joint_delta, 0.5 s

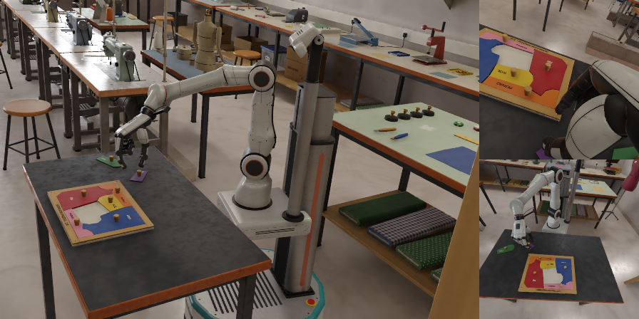R joints 25 -5 118 31 59 -70, 548 -47 882, -2 32 -95, 99 16 4, 26, tips 21 33 176, 22 100 178, 9 62 105, -14 57 93, -31 55 84. Torso joints 294. Base. Camera 754 1751 1711, -31 -86 -40, -95 30 8

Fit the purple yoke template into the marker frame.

R571552458450644278499t500500500i500499500m500500500r500500499l501500500 B500500500
